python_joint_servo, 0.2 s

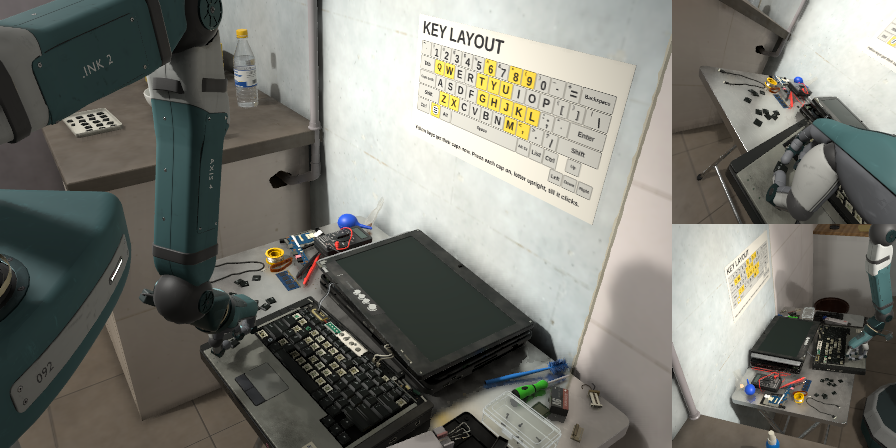R joints -69 74 123 -55 13, 179 375 42, -11 8 -99, 52 85 1, 5, tips 18 31 107, 19 60 109, 7 43 69. Torso joints 753. Base. Camera 387 -313 695, -4 86 -51, 100 5 0
arm.servo_j([-1.206, 1.286, 2.144, -0.957, 0.228])
arm.gripper.move(0.005)
arm.move_thumb(0.018, 0.031, 0.107)
arm.move_index(0.019, 0.060, 0.109)
arm.move_middle(0.007, 0.043, 0.069)
torso.move(0.753)
base.move(0.000, 0.000, 0.000)

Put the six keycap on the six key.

arm.servo_j([-1.206, 1.256, 2.168, -0.948, 0.228])
arm.gripper.move(0.002)
arm.move_thumb(0.018, 0.033, 0.106)
arm.move_index(0.019, 0.057, 0.107)
